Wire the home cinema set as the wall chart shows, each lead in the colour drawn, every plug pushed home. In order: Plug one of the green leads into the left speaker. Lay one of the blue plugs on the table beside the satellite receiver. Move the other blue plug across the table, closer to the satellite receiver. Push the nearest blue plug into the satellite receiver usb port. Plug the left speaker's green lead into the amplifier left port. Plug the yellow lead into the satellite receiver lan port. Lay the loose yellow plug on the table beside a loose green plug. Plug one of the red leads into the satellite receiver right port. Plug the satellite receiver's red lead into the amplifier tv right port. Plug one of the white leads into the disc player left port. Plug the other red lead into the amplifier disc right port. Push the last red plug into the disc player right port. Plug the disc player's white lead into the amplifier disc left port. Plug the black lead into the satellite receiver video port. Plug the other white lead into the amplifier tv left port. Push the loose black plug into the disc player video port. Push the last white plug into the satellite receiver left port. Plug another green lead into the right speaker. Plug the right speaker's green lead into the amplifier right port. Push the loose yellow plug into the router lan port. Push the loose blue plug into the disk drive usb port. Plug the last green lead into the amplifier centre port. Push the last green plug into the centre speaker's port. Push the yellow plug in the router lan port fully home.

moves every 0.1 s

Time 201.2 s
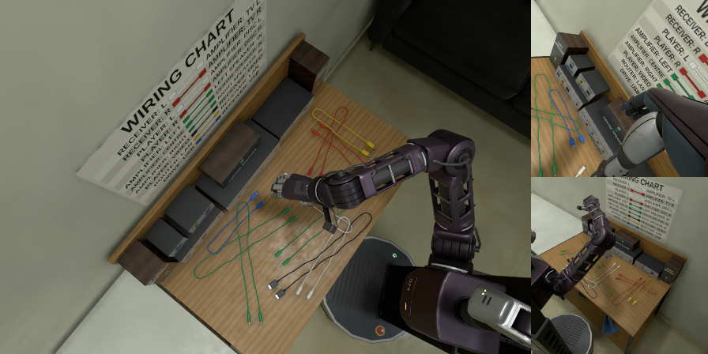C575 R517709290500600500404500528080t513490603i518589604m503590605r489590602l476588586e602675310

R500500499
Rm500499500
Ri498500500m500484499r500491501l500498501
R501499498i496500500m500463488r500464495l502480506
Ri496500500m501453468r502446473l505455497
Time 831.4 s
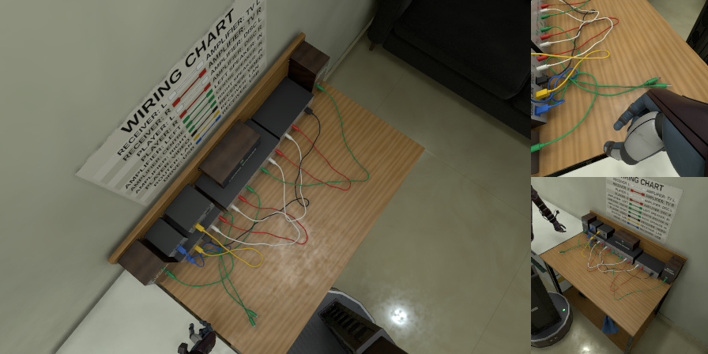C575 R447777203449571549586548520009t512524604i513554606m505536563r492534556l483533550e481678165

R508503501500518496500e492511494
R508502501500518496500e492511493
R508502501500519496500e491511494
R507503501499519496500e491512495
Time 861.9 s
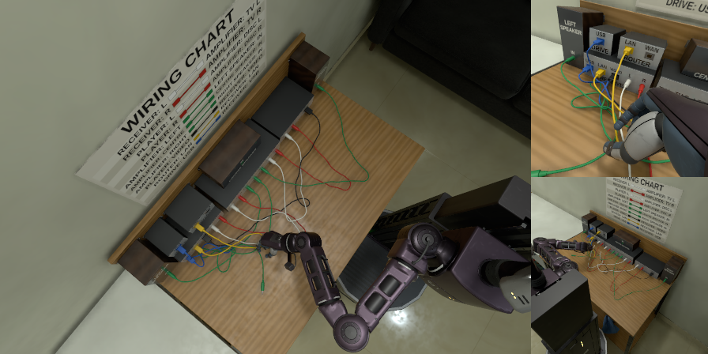C575 R498787257473587458416500554010t513523605i512555606m506537563r492534556l482532550e556733206

R499502476500481500500e489469512
R500502475499480500500e491472510
R500504473500480500500e493479510
R500506473500481500500e494482509
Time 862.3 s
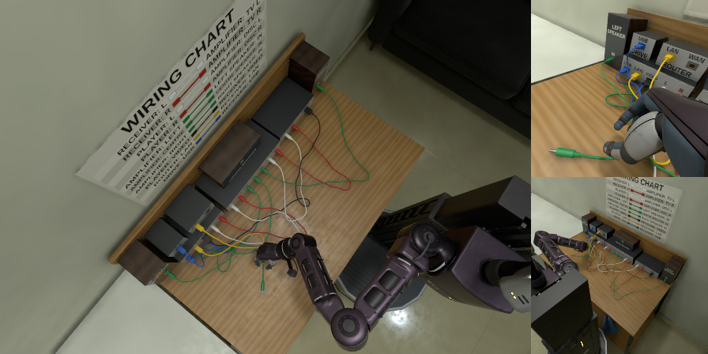C575 R497789246487587452404500527010t513523605i512555606m506537563r492534556l482532550e553722210

R499510476500484500500e492488511
R499513482500487500500e492495509
R500508490499492500500e494500506
R501502497e497500503
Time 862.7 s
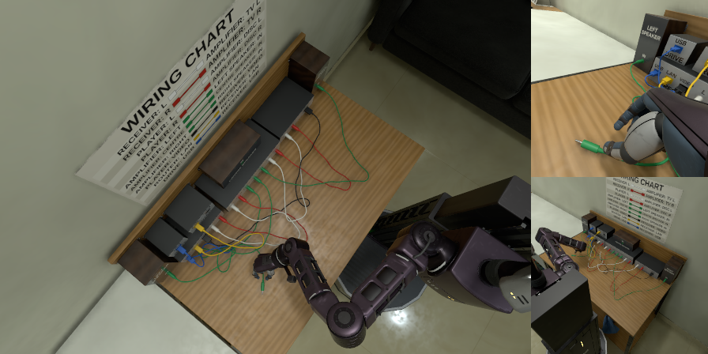C575 R497793237496587450400500508010t513523605i512555606m506537563r492534556l482532550e550719213

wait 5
R501499501
hold
hold
hold
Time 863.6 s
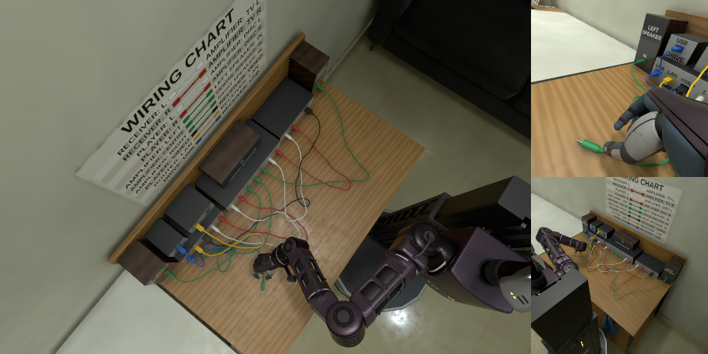C575 R497793238496586450400500508010t513523605i512555606m506537563r492534556l482532550e550719214

R500510492501499500500e497499504
R499521484e497502503
R499523484500499500500e498512500
R500521488
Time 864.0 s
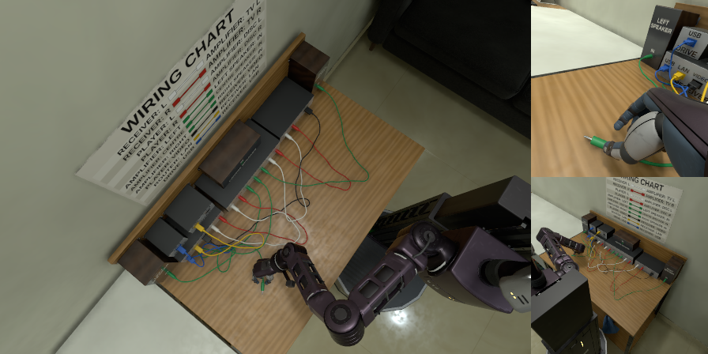C575 R496800233497587450400500506010t513523605i512555606m506537563r492534556l482532550e549721214

R500517493
R501513497
R501507500
R501502500
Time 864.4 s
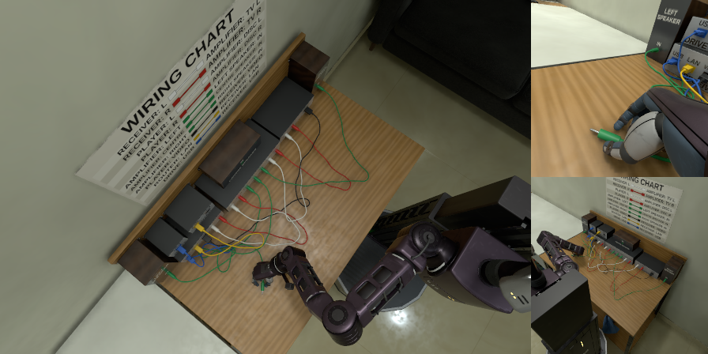C575 R496806231497587450400500506010t513523605i513555605m506537563r492534556l482532550e549725213

Rt499500500
hold
Rt499506500i500495500
Rt499505500
Rt499506500i500494500
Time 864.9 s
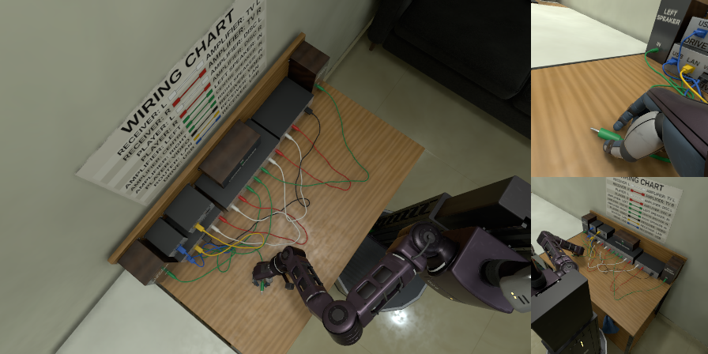C575 R496806231497587450400500506006t513526605i513554606m506537563r492534556l482532550e549726213

Rt499506500i501492500
Rt499506499i501492499
Rt500503500i502490499
Rt500507498i502489497m500500499r500500499
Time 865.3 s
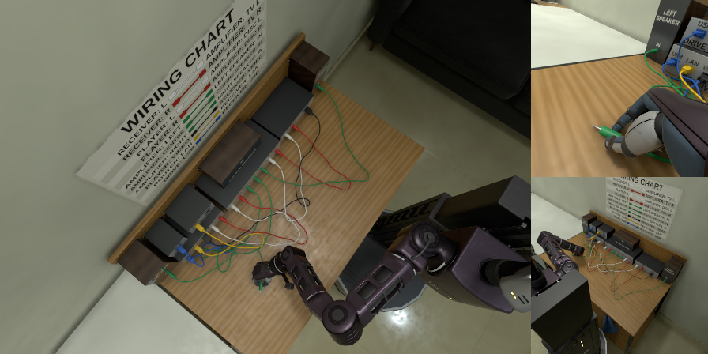C575 R496806231496587450400500506001t513530605i513551607m506537563r492534556l482532550e549726213

Rt501513495i503484494m500500497r500500497l501501498
Rt501518493i503479491
R502499499m500500497
R501495499m500500497r500500498l500500498
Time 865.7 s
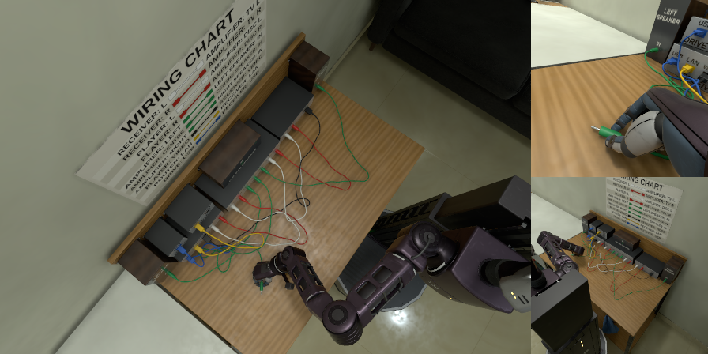C575 R496806231497587450400500506000t513530605i514549606m506537560r492534553l482533548e549725213

R501490499r500500498
R501487500t501512496i502486495m500500497r500500498l500500498
R501485500t501508497i501490496r500500498l500500498
R501486500m500500497r500500498
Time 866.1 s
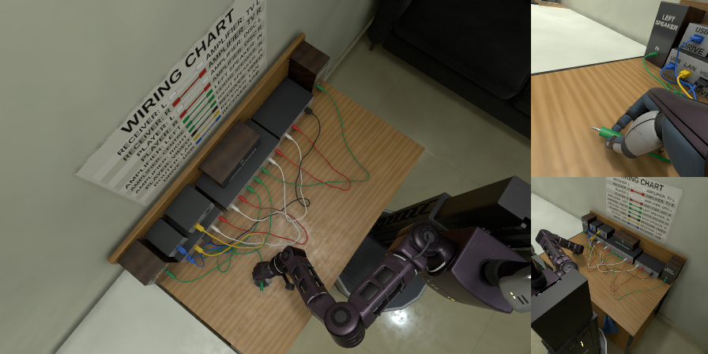C575 R496801231497587450400500506001t513529605i513549606m506537556r492534551l482533546e550722213

R501491500t502510497i502490497r500500498l500501498
Rr500501498
hold
hold
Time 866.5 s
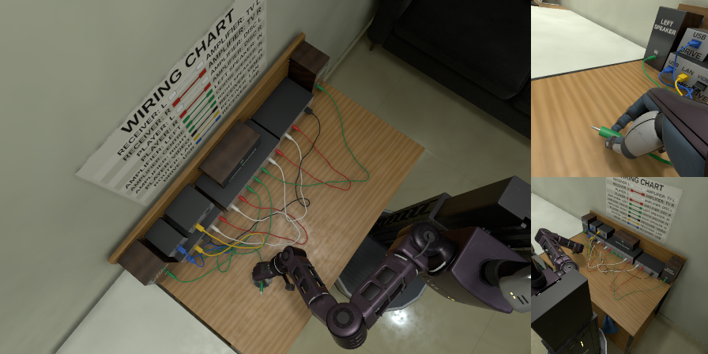C575 R496799231497587450400500506001t513530605i514549606m506537555r492534549l482534544e551720212

R501490501500503500500e501489502
R500480502500507500500
R501477503500512500500
R501479504500517500500
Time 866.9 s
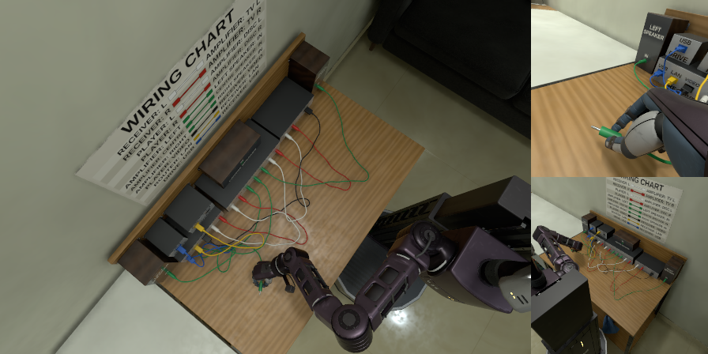C575 R496793232492587451401500516001t513530605i514549606m506537554r492535548l482534544e554713212

R501483505500519500500
R501486507500519500500e514484494
R502488508500518501500e510480500
R502489508501519501500e507476506
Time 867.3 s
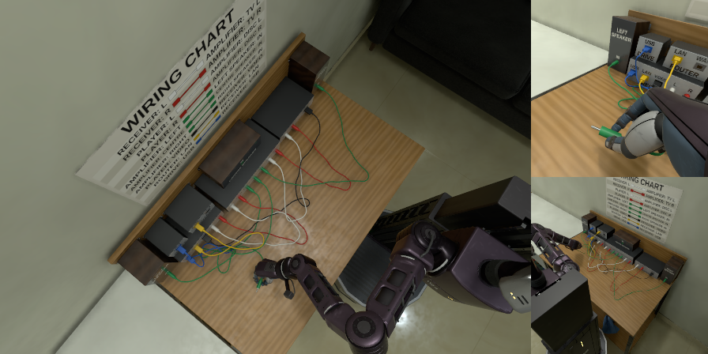C575 R495786235479586455410500543001t513530605i514549606m506537554r492535548l482534544e559706209

R502490509501519500500e506477507
R502492509500518500500e505481507
R502493510500518500500e505484506
R502493511500519500500e506487503
